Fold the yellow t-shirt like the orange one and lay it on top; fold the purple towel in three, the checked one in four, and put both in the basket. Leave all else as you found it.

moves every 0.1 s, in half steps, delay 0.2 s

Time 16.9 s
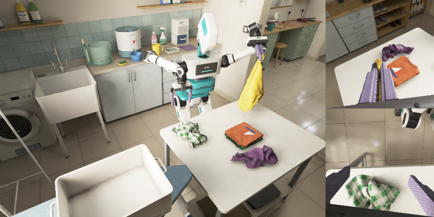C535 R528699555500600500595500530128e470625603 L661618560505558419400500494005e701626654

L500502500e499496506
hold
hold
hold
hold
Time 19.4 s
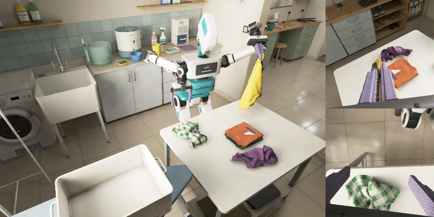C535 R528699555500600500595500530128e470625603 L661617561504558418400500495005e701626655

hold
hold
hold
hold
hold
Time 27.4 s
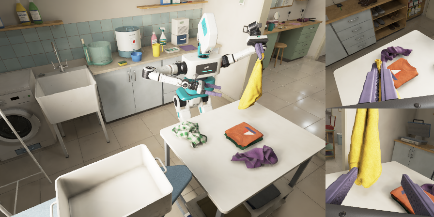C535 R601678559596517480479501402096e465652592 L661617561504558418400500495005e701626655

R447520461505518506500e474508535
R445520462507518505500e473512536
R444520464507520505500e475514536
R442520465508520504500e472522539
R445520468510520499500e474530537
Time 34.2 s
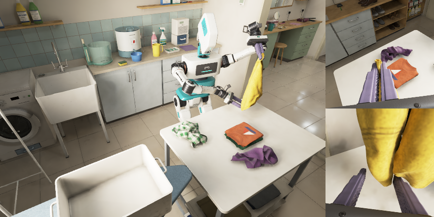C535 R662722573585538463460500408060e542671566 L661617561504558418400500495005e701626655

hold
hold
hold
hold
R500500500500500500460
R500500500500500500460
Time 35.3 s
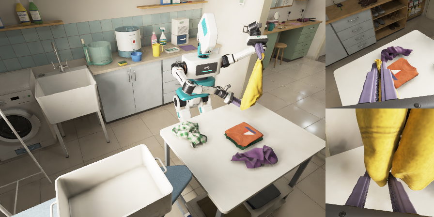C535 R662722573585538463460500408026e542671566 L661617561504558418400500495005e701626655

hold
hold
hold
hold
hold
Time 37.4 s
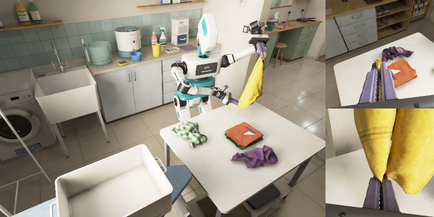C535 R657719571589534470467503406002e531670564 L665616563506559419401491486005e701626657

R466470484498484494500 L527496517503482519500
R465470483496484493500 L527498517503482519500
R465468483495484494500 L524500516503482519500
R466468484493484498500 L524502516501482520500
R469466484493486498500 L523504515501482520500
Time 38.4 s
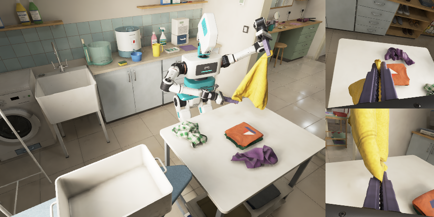C535 R639703562597525494494498400002e500665568 L678616571510564424419461456005e704628662

R469464484484486506500 L520506515501482520500
R470464483484488508500 L520508515500482518500
R472464485482488510500 L517510514501482517500
R472464485481488511500 L517510514503482519500
R470462483481488511500 L516510513503482519500
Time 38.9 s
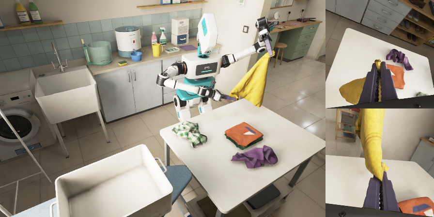C535 R629692558595530504509483402002e493655571 L684618575512567427437448442005e705629664

R472462485480490514500 L516512513501482520500e506504516
R474462485479492515500 L515514511501482520500
R476460486477492516500 L513514513503482519500
R476460484477494516500 L512516511503482519500
R475460482478496518500 L509516511501482517500
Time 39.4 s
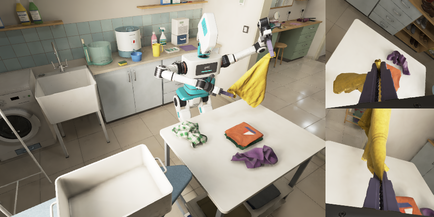C535 R621682553591542506522467408002e491642576 L688621579512570430458440432005e707630667

R476458484478496518500 L509516511501482517500
R477458482478496518500 L509516511503482519500
R480456483478500521500 L506518508501482520500
R479456484478502521500 L505518509501482520500
R480454485480502519500 L505518509503482519500
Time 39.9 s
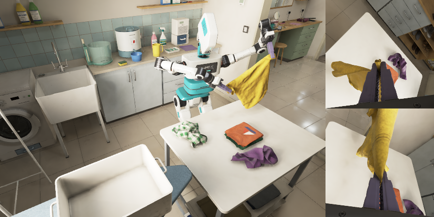C535 R615671549582557500532453418002e491628582 L691625582511574433480436426005e708633669

R482454484480504519500 L504518507503482519500
R483454483481506518500 L502520506503482519500
R484452484483508520500 L501522507501482517500
R483452486484510518500e522464526 L499522506500482518500
R484452484484512518500e519474520 L499520506501482520500
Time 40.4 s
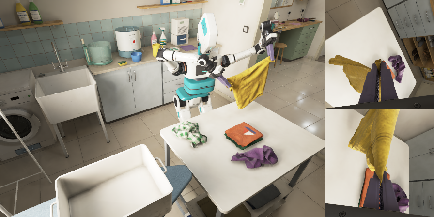C535 R609659544570570486539445426002e496615590 L692630584509577436504436423005e709635671

R486452486487512516500e523478515 L497520505503482519500
R488450489489514515500e526480512 L495522504503482519500
R488448489490516513500e529480513 L494522502503482519500
R491454489493516514500e534478516 L494520502501482517500
R494472492495510509500e523484512 L496512501501490510500
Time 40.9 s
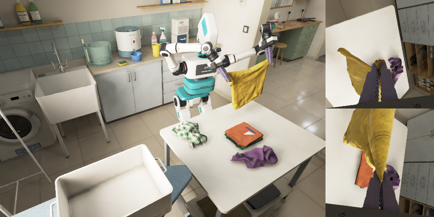C535 R605645541556577469540442429002e502608596 L692636585506579439528440425005e711638673

R497490497497504503500 L498504501499496506500
hold
L500498500500500500500
hold
L500500500
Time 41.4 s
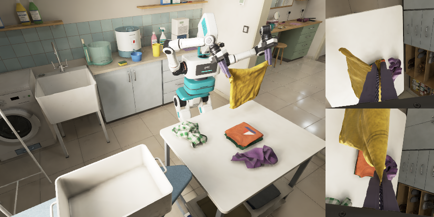C535 R604639539548579462538442428002e506604598 L691639586504579439539443428005e711639673

hold
hold
hold
hold
hold
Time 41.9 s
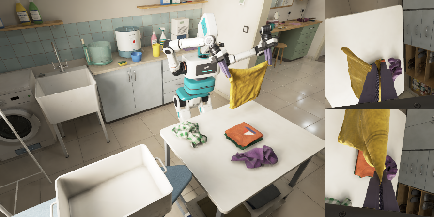C535 R604639539548579462538442428002e506605598 L691639585504579439539443428005e711639673

hold
hold
hold
R495510535503500503500 L495510535503498500500
R490520569505502506500e476498512 L490520569508498501500
R485522585504502507500e472502510 L488522586508498501500
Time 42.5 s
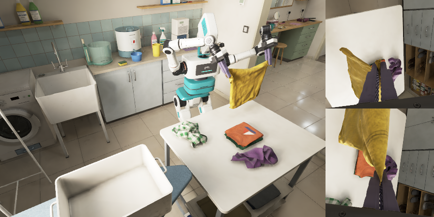C535 R604639539548579462538442428002e506605598 L691639585504579439539443428005e711639673

R484524584506502508500e475504505 L487524584510498502500
R484526581506502508500e480504504 L487526581510498502500
R484526578506500508500e483506501 L486526580511498501500
R480534569508500506500e481512495 L481534571510498502500
R475544557509500505500e477520485 L473542559509498505500
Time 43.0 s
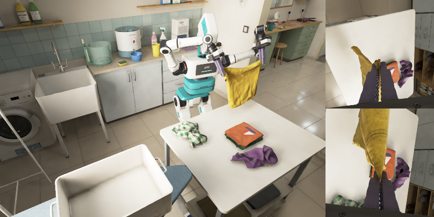C535 R600645559542583464540448425002e500605600 L688645606505583445540448425005e713645684

R473548551509500505500e474520488 L471546553511500507500
R471548553509500505500e475514498 L471546550509500505500
R472546554509498505500e475510505 L473546551509500505500
R474548550509498505500e481516495 L474548550509500505500
R483554530509500505500e491524476 L483554533509500505500
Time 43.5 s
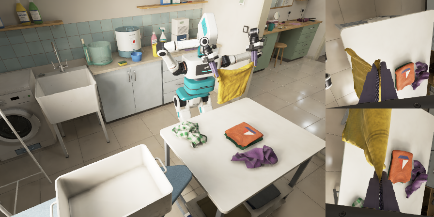C535 R593656576538588470542455421002e493609599 L681656623503587452543455422005e714653692

R493562511509500505500 L492560512511500507500
R500564503509500505500 L498564501511500507500
R503562497508500504500 L503562497509500505500
R515554474505500503500 L515552474
R526546447 L529544447
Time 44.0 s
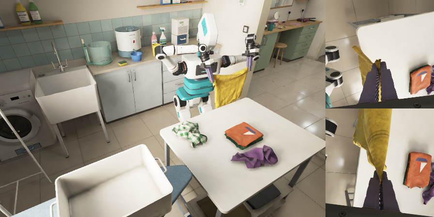C535 R590670583535591477544462418002e491613595 L677670630500591458544463418005e713662699

R535540432e534512469 L536542434
R536540434e534512472 L536540434
R533544439e531516472 L534542438
R531550443497500497500e529520473 L532548442496500498500
R529552444495500497500 L531552443495500497500
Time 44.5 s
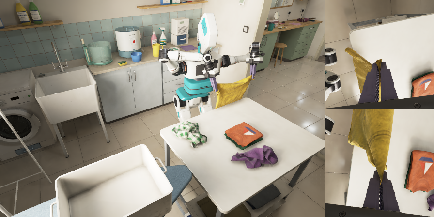C535 R597684570533592480545466417002e499617586 L684685617498592462545467417005e713663699

R529552447 L529552444
R529550447496500498500 L530550446496498498500
R529552444 L532550445496498498500
R526552447497500497500 L529552447496500498500
R527552451497500497500 L526552450496500498500
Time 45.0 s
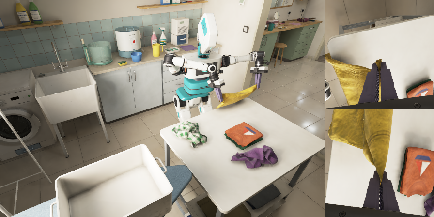C535 R605699555534591478544463418002e508623579 L692699602499592460544464418005e714663696

R526552453496500498500 L527552451
R526552453496500498500e534524482 L527552451496500498500
R524552451496500498500 L526552453496500498500
R524552454 L524550454496498498500
R522554458497500497500 L524552457e501494470
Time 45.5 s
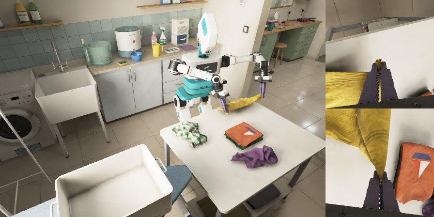C535 R612713541535590476544461419002e517632572 L700713588500590457544461419005e715663690

R520554462 L522554461496500498500
R519552463497500500500 L522550464
R517548467497500500500 L518550469
R510532481 L512532480
hold
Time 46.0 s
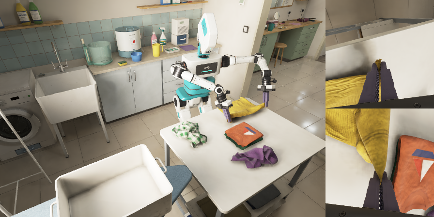C535 R618728530537589474543459420002e525642568 L706728577502589455543459420005e716662682

R500498500
hold
hold
hold
hold
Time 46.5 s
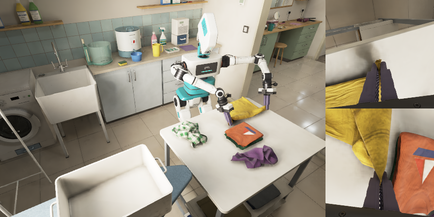C535 R619732528537589473543458420002e527645567 L707732574502589454543458420005e716663679

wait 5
R512492493 L506498492
R525484487 L511498485
R531482484 L513498481
R531480484 L513498481
R530480483 L515496480499500498500
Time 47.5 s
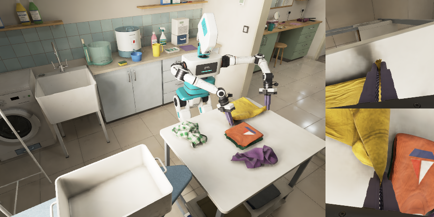C535 R622730526537589473543458420002e530645567 L708731573502589455543458420005e716662678

R530482486499500498500 L513496481
R518490490 L508498491
hold
L500500500
hold
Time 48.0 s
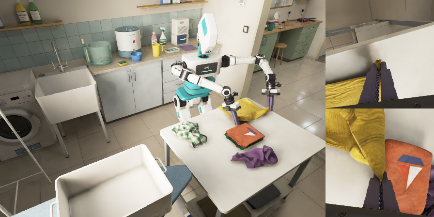C535 R629726522537589473543458420002e536647568 L711731568502589454543458420005e716662674

hold
hold
hold
hold
R500500500500500500529 L500500500500500500527
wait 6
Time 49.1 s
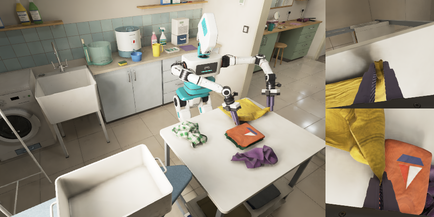C535 R629726522537589473543458420002e536647568 L711731568502589454543457420016e716662674

hold
hold
hold
R494484502500500500507 L501484504500500500506
R482450507 L504450515
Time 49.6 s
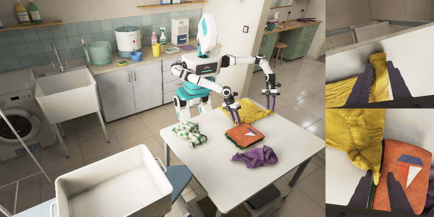C535 R629726522537589473543458420031e536647568 L711731568502589454543458420032e716662674

R471422512500500500506e466450510 L507422520500500500513
R466414513 L506414523
R474434509 L505432519
R488468505 L503466510
R498492501
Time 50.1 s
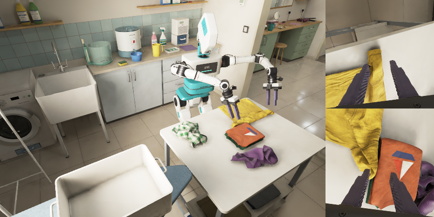C535 R625714524537589473543457420044e529638569 L712719572502589454543457420045e716660678

hold
hold
hold
hold
R498500520501490510500 L490500513507510496500
R496500539500478518500 L481496527515522490500
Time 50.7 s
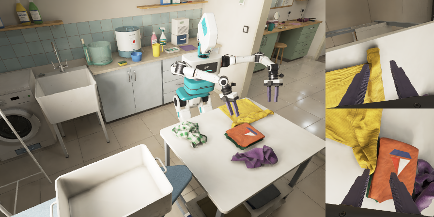C535 R622707525537589473543458420044e527636570 L713712573502589454543458420045e716659679

R498498548499474521500 L476494533517526489500
R496500548502474522500 L476496533518526490500
R496498548502474522500 L478496534519526489500
R496498545499474521500 L478494534519526489500
R494498546499474521500 L478494534518526490500e498486491
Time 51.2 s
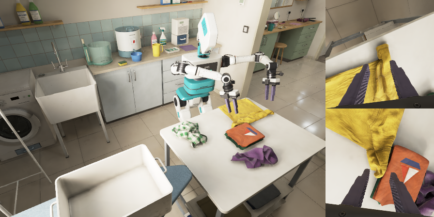C535 R621707534528594479562466429044e531634571 L708712580502593465525465410045e716658678

R496498548501474520500 L478494534518526490500e497480490
R497498547502474522500 L478494534519526489500e498486488
R496498545502474522500 L478496534519526489500e498490486
R496498545499474521500 L480496532519526489500
R493498545499474521500 L478494534518526490500
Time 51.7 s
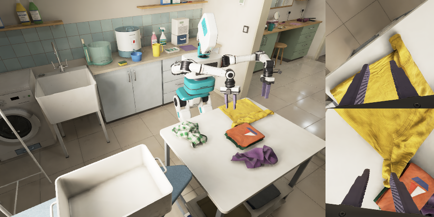C535 R620706547514598485583480447044e538632574 L703710589505598480498480402045e715654675

R494496546502474522500 L477492532518526490500
R496498545503474519500 L480496532518526490500
R497512547502472512500 L479508531512530495500
R497524549504468505500 L476520530507532502500
R497530549507466502500e495504497 L476526530504534505500
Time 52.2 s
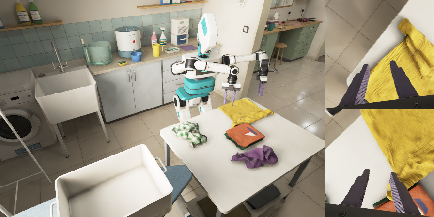C535 R619706558499599487594496467044e546630577 L697708597511599494475497403045e714652672

R497530549508466501500 L477526529504534505500
R497530549506466501500 L477526529505534506500
R497530549506466501500 L477526529505534506500
R498530551508466501500 L477526529504534505500
R498530551508466501500 L477526529504534505500
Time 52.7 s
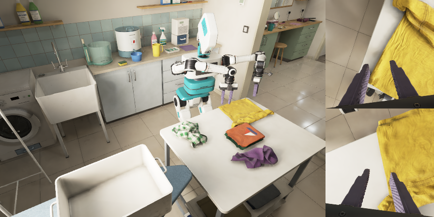C535 R618712571499600491600501498044e545631576 L691714606509600496447501415045e715656677

R497528549506466501500 L477526529505534506500
R497528549506466501500 L477526529505534506500
R495530551507466502500 L477524532504534505500
R496528548507468502500 L480524529504532505500
R499516530504480499500 L487514516503520503500
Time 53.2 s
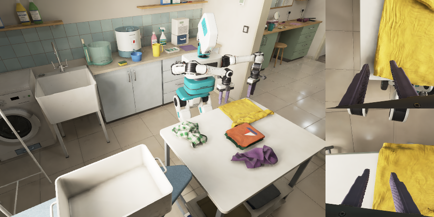C535 R617721586500600497594501533044e545636574 L685722614502600499420501440045e716660683

R501506510 L494504505
L498500501
R499500498501500502500
hold
hold
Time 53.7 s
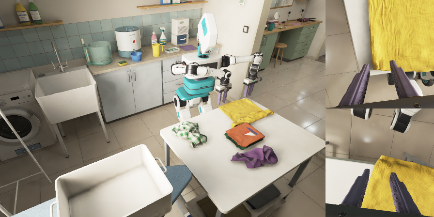C535 R617725593501600500588499547044e546639573 L682725618500600500412500453045e716661685

R497534500 L504534502
R496564498e508524494 L508566504
R497560497 L505558503
R499534498 L503532500
L500512500
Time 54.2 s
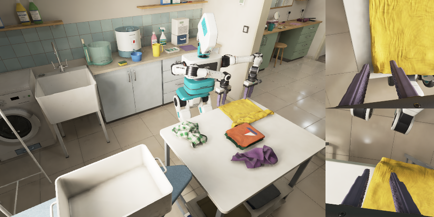C535 R616732593500600501588500547044e547642572 L683732619500600501412500453045e716663686

R500504500 L500504500
hold
R500500500
hold
R500500500500500500494 L500500500500500500493
R500500500
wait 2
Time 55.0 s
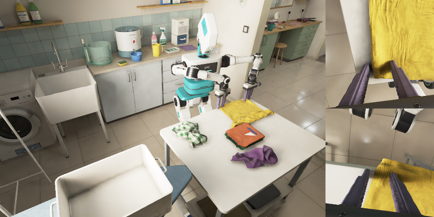C535 R616736593500600500588500547044e548644572 L683736619500600500412500453045e716664686

hold
hold
R500500500500500500492 L500500500500500500493
hold
hold
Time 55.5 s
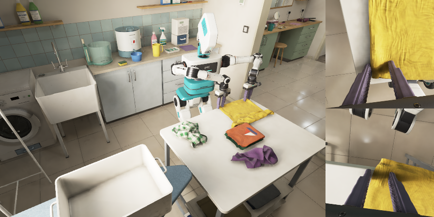C535 R616736593500600500588500547031e548644572 L683736619500600500412500453031e716664686

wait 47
R500500500500500500493 L500500500500500500492
hold
R500498500500500500493
hold
R500500500500500500497
hold
R500500500500500500495 L500500500500500500492
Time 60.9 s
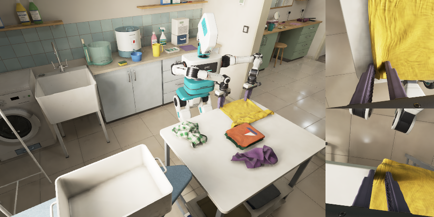C535 R616736593500600500588500547020e548644572 L683736619500600500412500453023e716664686

R500500500
hold
hold
R500500500500500500484 L501500502500500500492
L501500502500500500492
L500500500500500500495
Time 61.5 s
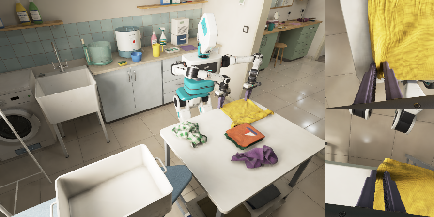C535 R616736593500600500588500547005e548644572 L683736619500600500412500453006e716664686

hold
hold
hold
hold
hold
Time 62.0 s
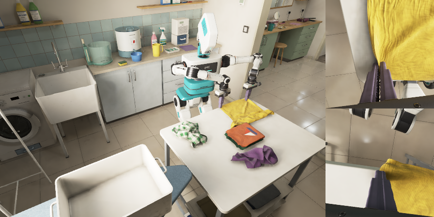C535 R616736593500600500588500547000e548644572 L683736619500600500412500453003e716664686

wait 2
R500480500 L500482500
R501462502 L500462500
R501454502 L500454500
R503454500 L500454500e497486497
R503456500 L500454500e499482498
R503458500 L500458500e499488496
